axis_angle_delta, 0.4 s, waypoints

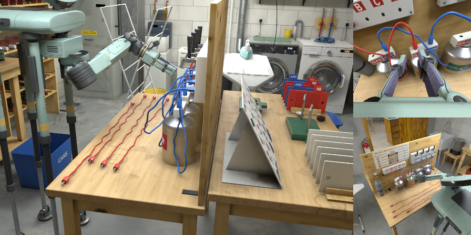R 707 36 1082, 88 0 -47, -10 -98 -19, 27. Base. Camera 1013 -1552 1458, -16 92 -36, 98 18 3

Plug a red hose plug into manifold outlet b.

position: -5.1 -2.2 0.7; rotation: 0.62 0.75 -0.21 32.8
base: 0.0 0.0 0.0
